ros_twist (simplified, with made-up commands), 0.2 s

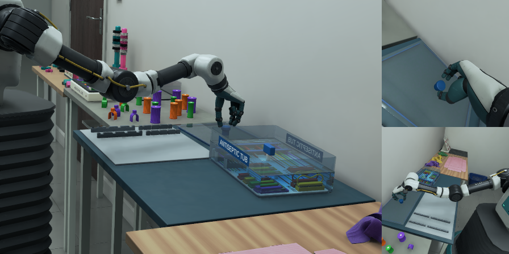R 735 -252 48, 1 0 -100, 100 -5 1, 38, tips 15 21 125, 23 73 126, 6 74 125, -10 40 66, -22 39 60. Base. Camera -740 -1698 542, 65 72 -24, 75 -66 6

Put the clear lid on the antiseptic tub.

twist: {linear: {x: -0.002, y: 0.003, z: -0.061}, angular: {x: 0.00, y: 0.00, z: 0.00}}
gripper: {position: 0.038}
thumb: {thumb_x: 0.000, thumb_y: 0.000, thumb_z: 0.000}
index: {index_x: 0.000, index_y: 0.000, index_z: 0.000}
middle: {middle_x: 0.000, middle_y: 0.000, middle_z: 0.000}
ring: {ring_x: 0.000, ring_y: 0.000, ring_z: 0.000}
little: {little_x: 0.000, little_y: 0.000, little_z: 0.000}
cmd_vel: {linear: {x: 0.000, y: 0.000}, angular: {z: 0.00}}
